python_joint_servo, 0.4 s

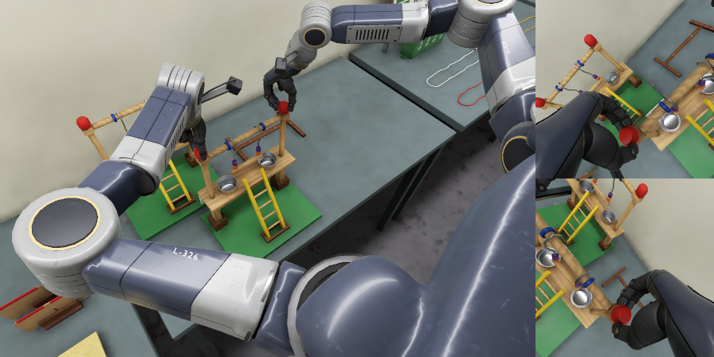R joints 27 100 -99 74 91 -64 29, 586 -103 368, -23 -8 -97, 92 31 -25, 24, tips 14 27 124, 24 66 125, 6 67 125, -10 42 56, -22 42 51. L joints 34 100 -97 79 87 -66 38, 578 149 370, -24 4 -97, -96 16 24, 24, tips 16 -28 124, 23 -67 125, 7 -66 125, -10 -42 56, -22 -42 51. Torso joints 816. Base. Camera 75 316 951, 48 -34 -81, -59 -81 -1
right.servo_j([0.470, 1.749, -1.729, 1.283, 1.594, -1.120, 0.513])
right.gripper.move(0.024)
right.move_thumb(0.014, 0.027, 0.124)
right.move_index(0.024, 0.066, 0.125)
right.move_middle(0.006, 0.067, 0.125)
right.move_ring(-0.010, 0.042, 0.056)
right.move_little(-0.022, 0.042, 0.051)
left.servo_j([0.598, 1.739, -1.693, 1.376, 1.513, -1.155, 0.655])
left.gripper.move(0.024)
left.move_thumb(0.016, -0.028, 0.124)
left.move_index(0.023, -0.067, 0.125)
left.move_middle(0.007, -0.066, 0.125)
left.move_ring(-0.010, -0.042, 0.056)
left.move_little(-0.022, -0.042, 0.051)
torso.move(0.816)
base.move(0.000, 0.000, 0.000)

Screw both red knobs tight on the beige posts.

right.servo_j([0.336, 1.841, -1.860, 1.272, 1.519, -1.316, 1.444])
right.gripper.move(0.009)
right.move_thumb(0.016, 0.038, 0.121)
right.move_index(0.023, 0.060, 0.124)
right.move_middle(0.006, 0.061, 0.123)
right.move_ring(-0.010, 0.042, 0.057)
right.move_little(-0.021, 0.041, 0.052)
left.servo_j([0.589, 1.609, -1.538, 1.183, 1.758, -1.245, -0.438])
left.gripper.move(0.010)
left.move_thumb(0.016, -0.038, 0.121)
left.move_index(0.023, -0.062, 0.124)
left.move_middle(0.007, -0.061, 0.123)
left.move_ring(-0.010, -0.043, 0.056)
left.move_little(-0.022, -0.042, 0.050)
torso.move(0.815)
